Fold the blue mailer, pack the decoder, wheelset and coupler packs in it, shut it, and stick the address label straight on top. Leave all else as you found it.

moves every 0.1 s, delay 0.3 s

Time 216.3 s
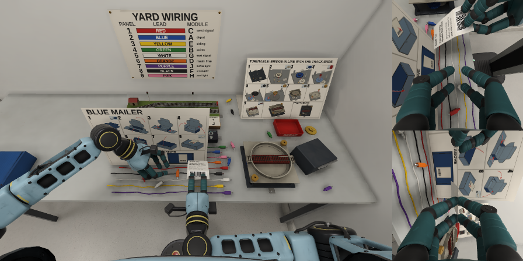C553 R501639304502534594500406534000t519496630i519506631m481506630r481495630e576614253 L469642314557582493488500401011t518514631i519487631m481486631r481514631e390593258 E501553

B500523500
B500528500
B501532499
B501536499
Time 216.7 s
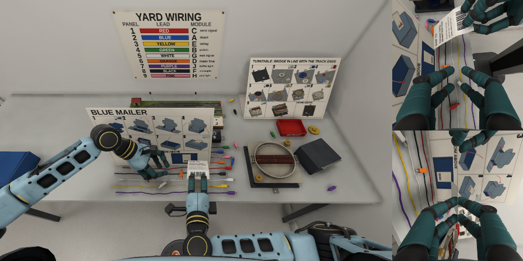C553 R501639304502534594500406534000t519496630i519506631m481506630r481495630e575614253 L469642314557582493488500401011t518514631i519487631m481486631r481514631e389593258 E501553

B500540500
B500545500
R499499498 B501548500
B501551499
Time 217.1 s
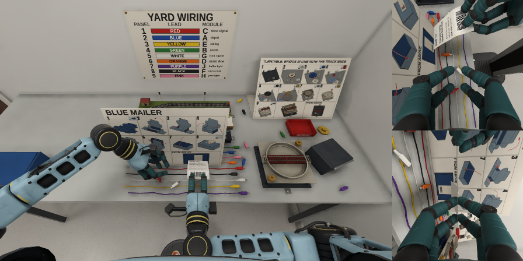C553 R501639304502534594500406534000t519496630i519506631m481506630r481495630e575614253 L469642314557582493488500401011t518514631i519487631m481486631r481514631e390593258 E501553

B500554499
B500558500
B500560500
B501563499
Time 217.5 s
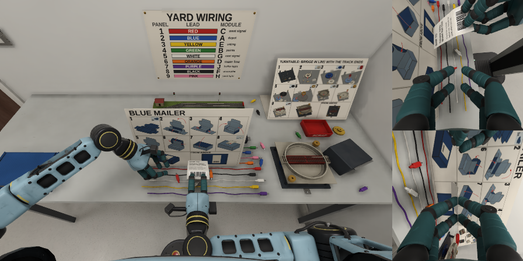C553 R501639304502534594500406534000t519496630i519506631m481506630r481495630e576614253 L469642314557582493488500401011t518514631i519487631m481486631r481514631e390592258 E501553

B501565499
B501566500
B500567500
B501569499
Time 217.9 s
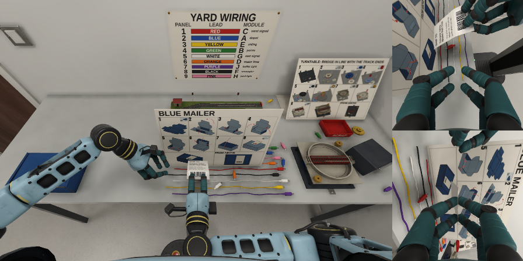C553 R501639304502534594500406534000t519496630i519506631m481506630r481495630e576614253 L469642314557582493488500401011t518514631i519487631m481486631r481514631e390592258 E501553

B501570499
B501570500
B500570500
B500570499
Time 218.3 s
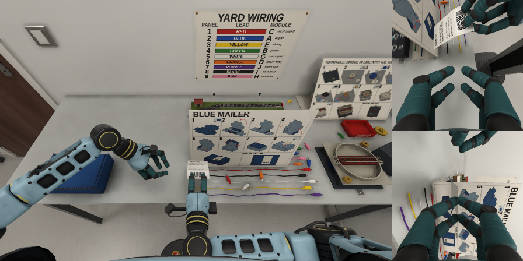C553 R501639304502534594500406534000t519496630i519506631m481506630r481495630e576614252 L469642314557582493488500401011t518514631i519487631m481486631r481514631e390592258 E501553

B501569499
B501568499
B501567500
B500566500
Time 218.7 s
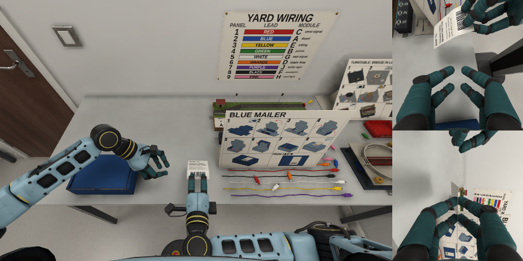C553 R501639304502534594500406534000t519496630i519506631m481506630r481495630e576614252 L469642313557582493488500401011t518514631i519487631m481486631r481514631e390592258 E501553

B500564500
B501561499
B501559499
B501556499
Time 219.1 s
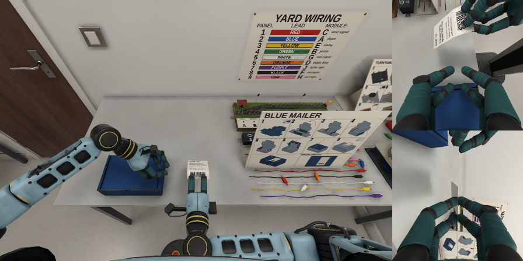C553 R501639304502534594500406534000t519496630i519506631m481506630r481495630e576614252 L469642313557582493488500401011t518514631i519487631m481486631r481514631e390592258 E501553

B500553500
B500550500
B500547500
B501543499
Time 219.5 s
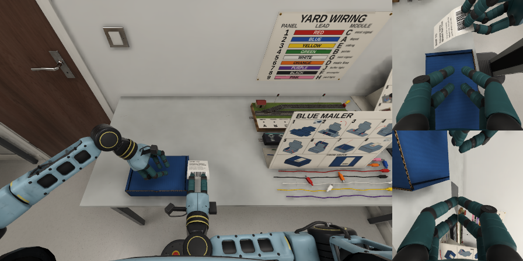C553 R501639304502534594500406534000t519496630i519506631m481506630r481495630e576614252 L469642314557582493488500401011t518514631i519487631m481486631r481514631e390593258 E501553

B501539499
B500534500
B500530500
B500526500
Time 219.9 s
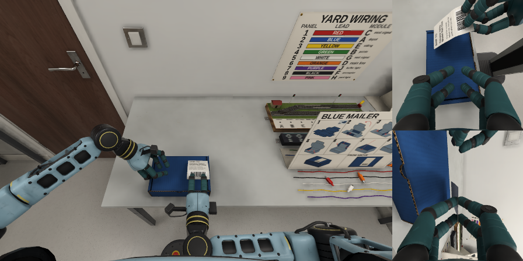C553 R501639304502534594500406534000t519496630i519506631m481506630r481495630e577614253 L470642314557582493488500401011t518514631i519487631m481486631r481514631e391593258 E501553

B500521500
B500516500
B500512500
B500507500
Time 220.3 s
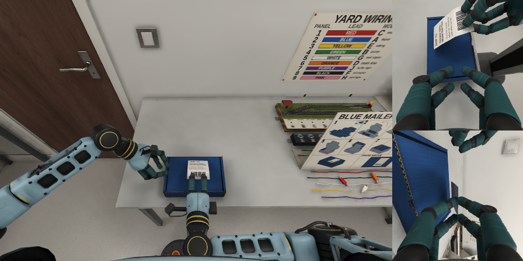C553 R501639304502534594500406534000t519496630i519506631m481506630r481495630e576614252 L470642313557582493488500401011t518514631i519487631m481486631r481514631e391593258 E501553

hold
Rt500513494i500476485m500478487
hold
hold
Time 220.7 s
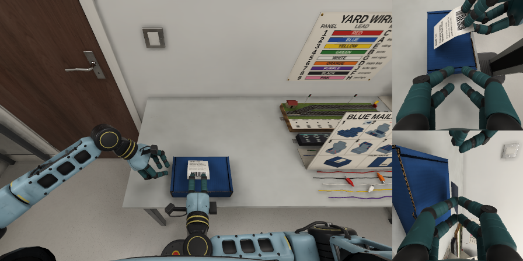C553 R501639304502534594500406534000t519496630i519506631m481506630r481495630e577614252 L470642313557582493488500401011t518514631i519487631m481486631r481514631e391593258 E501553

hold
R506503506 L516502505500504498500
R511507512500499501500 L533504512499508495500
R513516512498499501500 L547505517498511493500
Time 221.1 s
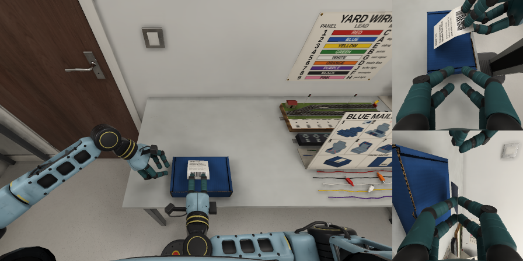C553 R501639304502534594500406534000t519496631i519506631m481506630r481495630e575614252 L469642314557582493488500401011t518514631i519487631m481486631r481514631e390593258 E501553

R509522505494499501500 L551505519498511493500
R504523497489500500500 L550506518499511493500
R501519493486500500500 L548506516499511493500
R499515494484500500500 L550504518499512493500
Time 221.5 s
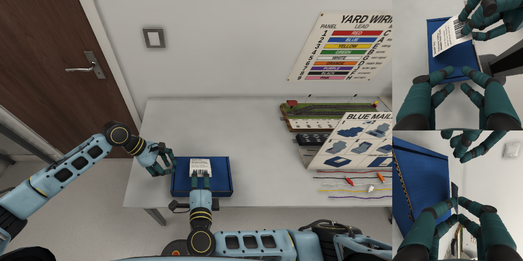C553 R504641307502535594501406535000t519496631i519506631m481506630r481495630e579613253 L478643317560579488481499402011t518514631i519487631m481486631r481514631e398597264 E501553

R500512496485500500500 L552504520499512492500
R500508498489500500500 L545511514500508495500
L532520504501502498500
L515522498501499501500
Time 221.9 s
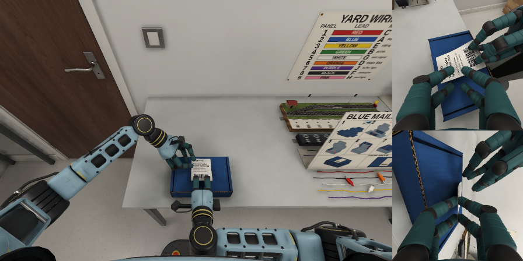C553 R504649306502548588501412548000t519496631i519506631m481506630r481495630e579613252 L495645323564573477467499405011t518514631i519487631m481486631r481514631e413601274 E501553

R500499498 L504518497
L498510498
hold
L498508499m500500501
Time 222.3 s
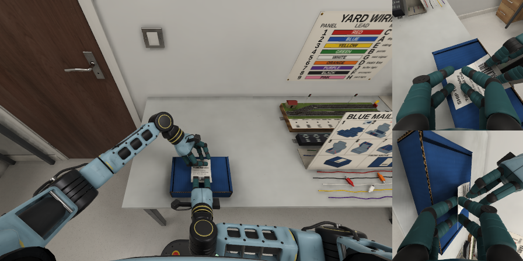C553 R504651305501556583501417556000t519496631i519506631m481506630r481495630e578613251 L507650325565570472461500408011t518514631i519487631m481486631r481514631e425602279 E501553

hold
Lm500499502
hold
R500499499501500500500t500507497i500487493m500488494r500509495
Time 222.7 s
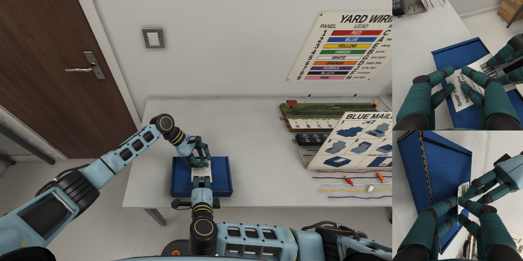C553 R504651306502556583501417556000t519495631i519506631m481506630r481495630e579613252 L507651326566570473461501408011t518514631i519487631m481487630r481514631e426603280 E501553

R500497500503500500500t500499500i500499500m500501500r500500501 Lm500498502
R500495500504500500500t500498500i500502500m500502500r500498500 Lm500497502
R500494500505500500500t500496500i500504500m500504500r500496500
R500494500505500500500t500499500i500501500m500501500r500499500
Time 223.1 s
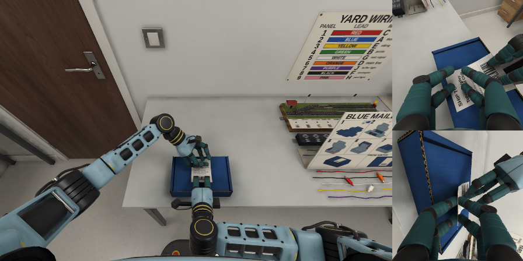C553 R504651306502556583501417556000t519495631i519506631m481506630r481495630e579613252 L507651327566571473462501408011t518514631i519487631m481487630r481515631e426602280 E501553

R500493499505500500500t500498500i500503500m500503500r500498500e501499503 Lm500496502
R500494499t500488499i500511500m500511500r500488500 Lm500496503
Rt500478498i500520500m500520500r500475499 Lm500495503
R499498498501500500500t500477497r500474498 Lr500499500
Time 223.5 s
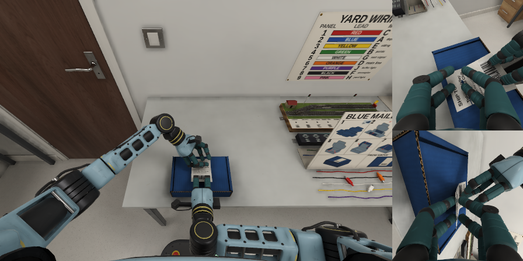C553 R504649306502551586500414551002t519491631i519509631m481509630r481491631e579613252 L507651326566571473462501408011t518514631i519487631m481488630r481515631e426602280 E501553

Rt500482497r500478497 Lm500494503
R499499497t500489498i500505500m500505500r500485497 Lr500498500
Rt500495500i500498500m500499500r500495499 Lm500493503
Rt500508501i500488498m500489498r500512500 Lm500492503
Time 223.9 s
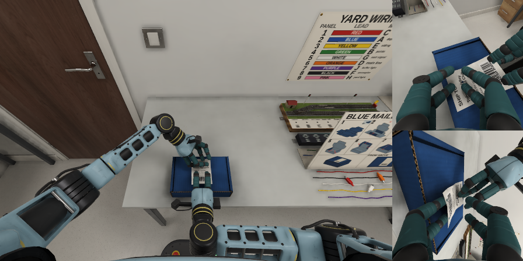C553 R504648307502549587501413549037t519471631i519524631m481524631r481471631e579613253 L507651326566571473462501408011t518514631i519487631m481488631r481515631e426602280 E501553

Rt500516499i500479494m500480495r500523498 Lm500491503
Rt500520497i500476491m500476492r500528494
Rt500510498i500487495m500487495r500517496 Lm500491503
Rt500493502i500519504m500518504r500490503
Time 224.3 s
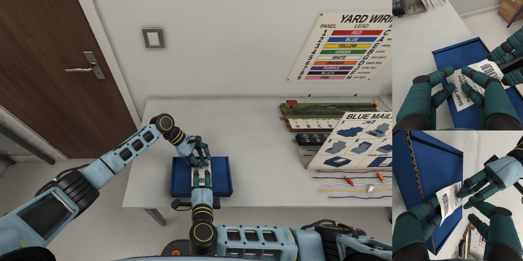C553 R504648307502548588500412548045t518464630i519525631m481526630r481464629e579613253 L507651326566571473461501408011t518514631i519487631m481488631r481515631e426603280 E501553

Rt500488504i500524507r500483506 Lm500490503
Rt500488503r500481504 Lr500498499
Rt501493502r500491502
Rr500498500 Lm500490503
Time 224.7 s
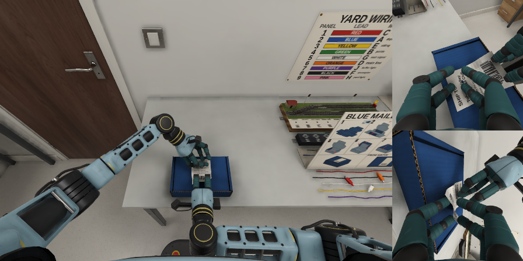C553 R504648306502548588500412548015t518478629i519509626m481510626r481485627e579613253 L507651326566571473462501408011t518514631i519487631m481488631r481514631e426603280 E501553

hold
Rr500502500 Lm500489504
Rt500501499
R499500501t500502499r500502500 Lm500488504r500501500
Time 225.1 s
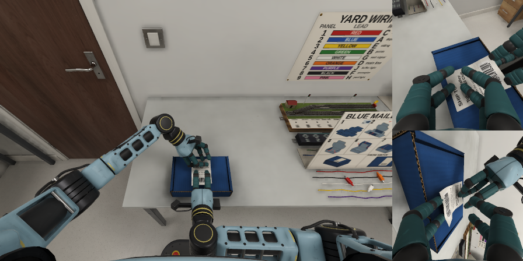C553 R504648306502548588500412548047t519466632i519529631m481529631r481468632e579613253 L507651327566571473462501408011t518514631i519487631m481488630r481513631e426603281 E501553

R499500502t500503499
Lr500501501
Rt499502499
Lm500487505
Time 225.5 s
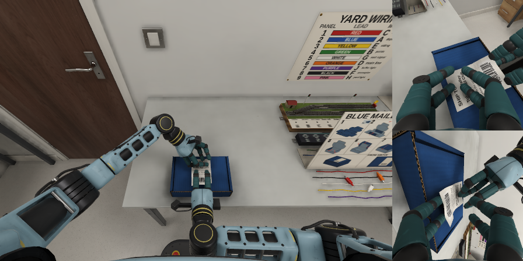C553 R504648306502548587500412548046t519467632i519529631m481529631r481470631e579613253 L507651327566571474462501408011t518514631i519487631m481487630r481513630e426603281 E501553

Rt500502500
Rt500501500 Lr500502500
R500501499t500501500 Lm500486504r500502500
R501500493 Lr500501500
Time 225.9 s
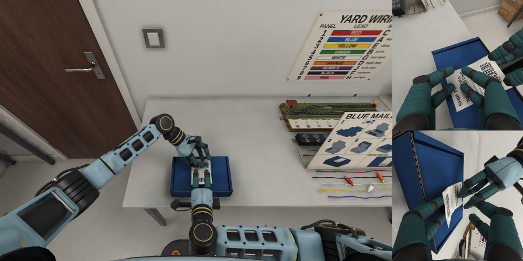C553 R504648307502548587500412548043t518470631i519529631m481529631r481470631e579613254 L507651327566571473461501408011t518514631i519487631m481487630r481513631e426603281 E501553

R501500486
R498499479
R497498474 L498506499m500484504
R509497473499499501500 L498497498500499502500r500499500
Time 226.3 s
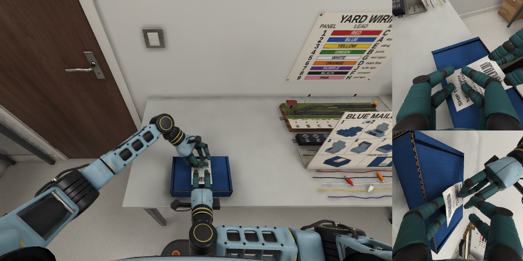C553 R504648306502548588500412548042t518471631i519529631m481529631r481470631e579613253 L507651327566571474461501408011t518514631i519487631m481487631r481514631e426603280 E501553

R529499479498499500500t501499500 L499489496500497505500
R547501485497499500500e546481492 L500489495501494510500m500489503
R558500488496500500500e554473493 L501493492502492516500i500499500m500503499
R561499493498500500500e555466494 L500498489503491520500m500510497r500501500
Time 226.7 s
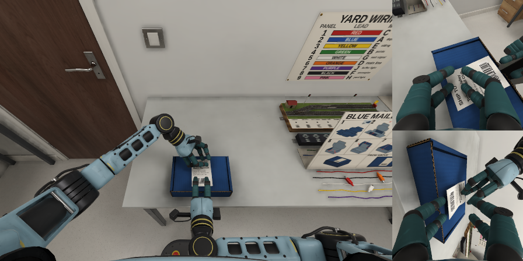C553 R504647299501548588501412548042t518471631i519530631m481529631r481470631e580614250 L507651326565571474462501408011t518514631i519487631m481483632r481514631e426603280 E501553

R561497499 L499499489504491521500t500501500i500498500
R559496506502500500500 L499500490504491520500m500507498
R558496512504501500500 L499501491504491520500
R558495514505501500500 L499502491504490520500
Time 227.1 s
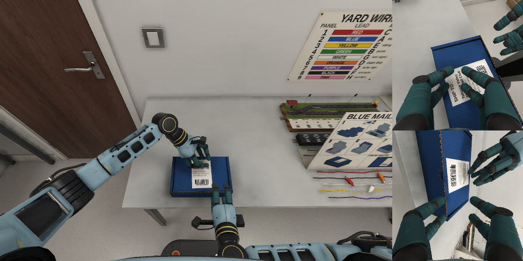C553 R521647293500552585500415552043t519471631i519530631m481529631r481470631e596606246 L506649324555581480470497405012t518514631i519486631m481478633r481514631e423602279 E501553

R555495513505501499500 L499501490504490520500t500501500m500500499r500501500
R538496509 L499501490504490521500
R519498504 L499501490504491521500
L499502490504490522500
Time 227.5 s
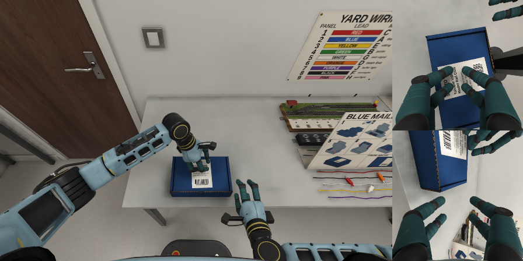C553 R542646297500549587501413549043t519471631i519530631m481529631r481470631e612591243 L506649321535593489481496402014t518515631i519485631m481484631r481515631e424601282 E501553

L498504490504491520500
R499500499 L499510493503493514500
L499516497502497507500t500506500i500493500m500494500r500506500
L499514499
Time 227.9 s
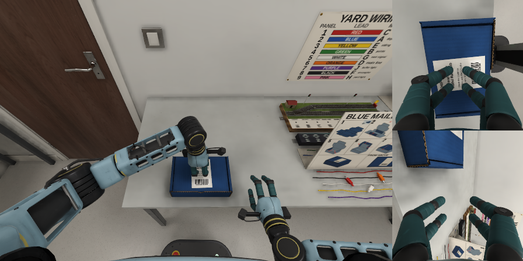C553 R552645299501547588500412547043t519471631i519530631m481529631r481470631e617583242 L505650318512599497494498400015t518516631i519485631m481484631r481516631e430600284 E501553

L499508499
hold
Lt500506500i500491501m500492501r500506500
Lt500508500i500489501m500490501r500507500
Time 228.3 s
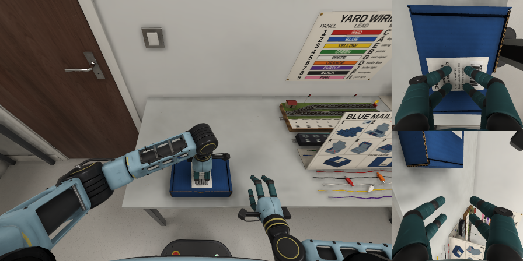C553 R552645299501547588500412547043t519471631i519530631m481529631r481470631e617583241 L504654317500600500500500400023t518520631i519481630m481481631r481520631e435600285 E501553

Lt500508500i500488501m500489501
Lt500503500i500489502m500489502r500503500
Lt500504500i500485501m500485501r500506500
Lt500505500i500483501m500484501r500506500
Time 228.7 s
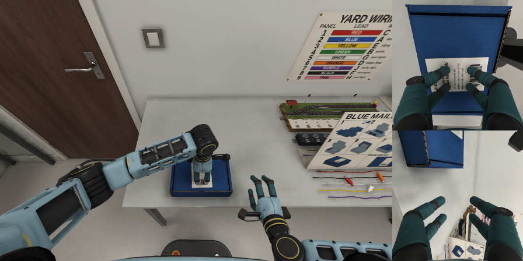C553 R552645299501547588500412547043t519471631i519530631m481529631r481470631e617583242 L505654317500600501500501400032t518526631i519478630m481478630r481525631e435600285 E501553

Li500484500m500484500
Li500488500m500487500
Lt500506500i500486499m500486499r500507500
Lt500506500i500488500m500487500r500507500
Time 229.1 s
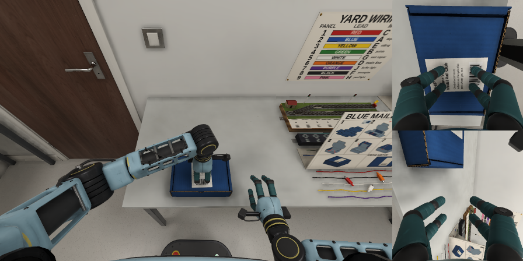C553 R552645299501547588500412547043t519471631i519530631m481529631r481470631e617583242 L505654317500600501500501400048t518532631i519468631m481468631r481531631e435600285 E501553

Li500490500
Li500494500m500495500
Lt500507500i500491499m500492499r500507500
Li500493500m500493499
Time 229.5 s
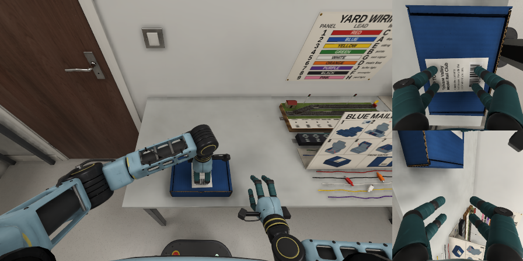C553 R552645299501547588500412547043t519471631i519530631m481529631r481470631e617583242 L505655317500600501500501400067t518538631i519455630m481455630r481537631e435600285 E501553

Li500495500m500494500
Li500501501m500498500
Li500503501m500501501
Li500504501m500504501r500501500
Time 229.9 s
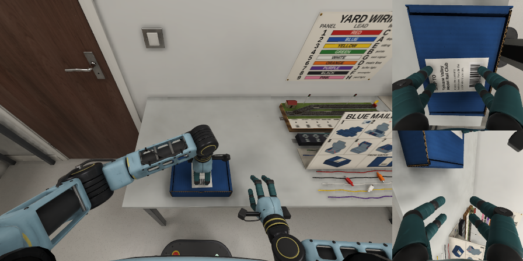C553 R552645299501547588500412547043t519471631i519530631m481529631r481470631e617583242 L505655317500600501500501400082t518545631i519447630m481448630r481543631e435600285 E501553

Li500506501m500505501
Li500507501m500506501
Li500508501m500507501
Li500508501m500508501
Li500509501m500508500
Li500509501m500508500
Li500509500m500508500
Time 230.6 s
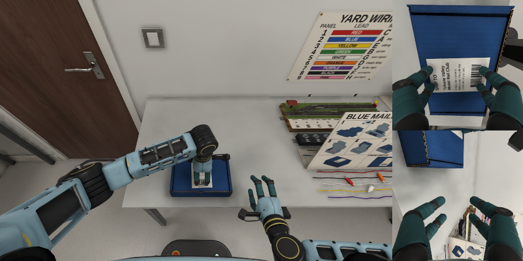C553 R552645299501547588500412547043t519471631i519530631m481529631r481470631e617583241 L505655317500600501500501400081t518546631i519449631m481448631r481546631e435600284 E501553

R499499498 Li500508500
Li500507500
R499499498
hold
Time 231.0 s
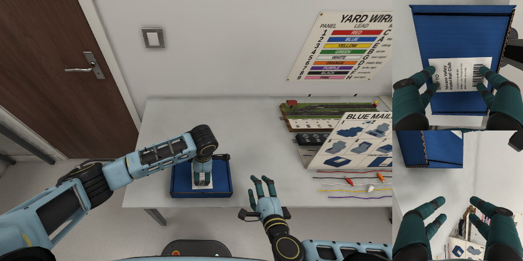C553 R552645299501547588500412547043t519471631i519530631m481529631r481470631e617583242 L505654317500600502500502400077t518546631i519453631m481454631r481546631e435600284 E501553

Li500506501m500502501
hold
Lm500501501
L498495498
L498481498i500506501e497494506
L486472499499500496500m500499500
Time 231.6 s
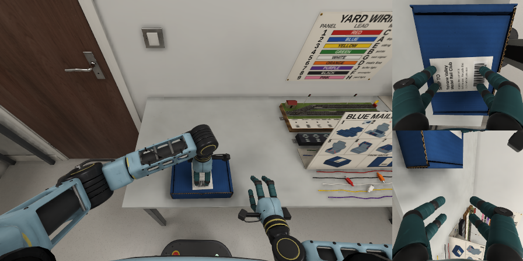C553 R552645299501547588500412547043t519471631i519530631m481529631r481470631e617583241 L505654317500600502500502400076t518546631i519454631m481456631r481546631e435600284 E501553

L465473499499500490500i500497500m500498500
L444479499499500485500i500495500
L433483498499500483500i500495499
L429484499500500482500
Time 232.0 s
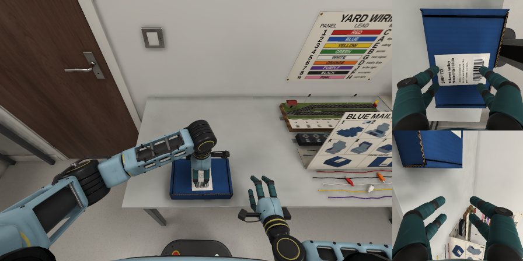C553 R551645299501547588500412547043t519471631i519530631m481529631r481470631e617583241 L502648317502600501500501400070t518546631i519460632m481456631r481546631e433599285 E501553

L429484498500500482500
L430485499500501482500
L430485499499501482500
L442487499500500485500
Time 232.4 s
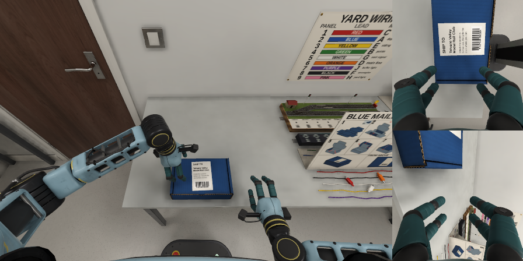C553 R552645299501547588500412547043t519471631i519530631m481529631r481470631e618583241 L482642317522598500500500400075t518546631i519455631m481455632r481546631e409597277 E501553

L464491500500500491500
hold
hold
hold
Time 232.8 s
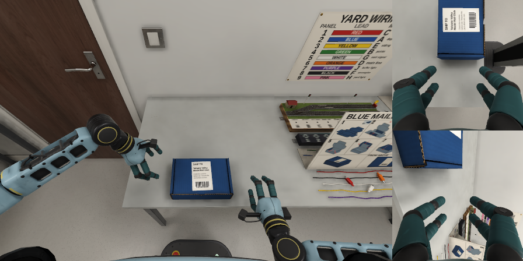C553 R552645299501547588500412547043t519471631i519530631m481529631r481470631e618583241 L460638317541591500500500400076t518546631i519454631m481455632r481546631e388587262 E501553

R500500499
hold
L499500498
hold
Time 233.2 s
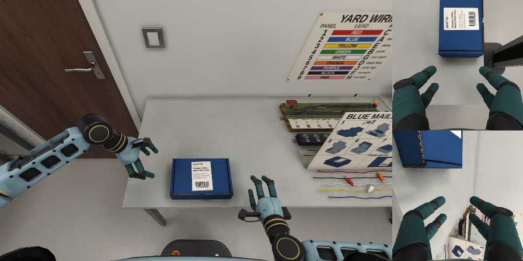C553 R552645299501547588500412547043t519471631i519530631m481529631r481470631e618583241 L458637317542591500499500400076t518546631i519454631m481455632r481546631e385585260 E501553

hold
hold
hold
hold
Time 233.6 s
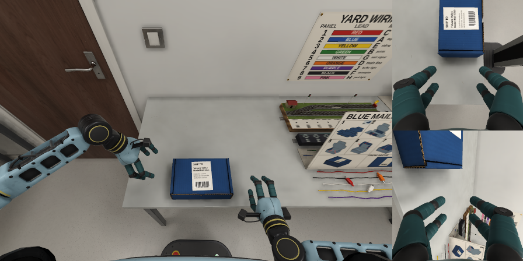C553 R552645299501547588500412547043t519471631i519530631m481529631r481470631e618583241 L458637317542591500499500400076t518546631i519454631m481455632r481546631e385585260 E501553

hold
hold
hold
hold
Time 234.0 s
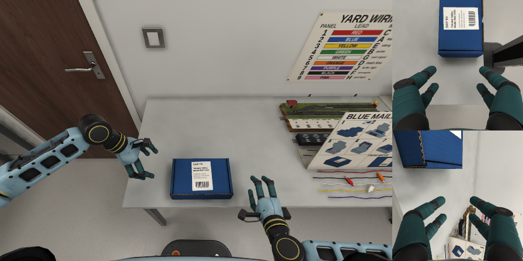C553 R552645299501547588500412547043t519471631i519530631m481529631r481470631e618583241 L458637317542591500499500400076t518546631i519454631m481455632r481546631e385585260 E501553

hold
hold
hold
hold
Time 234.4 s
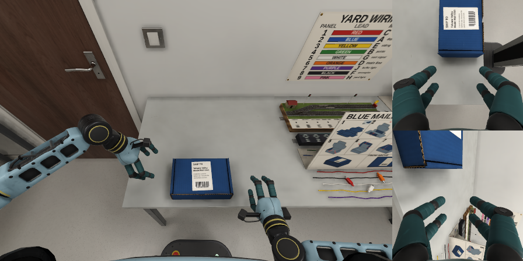C553 R552645299501547588500412547043t519471631i519530631m481529631r481470631e618583241 L458637317542591500499500400076t518546631i519454631m481455632r481546631e385585260 E501553

done
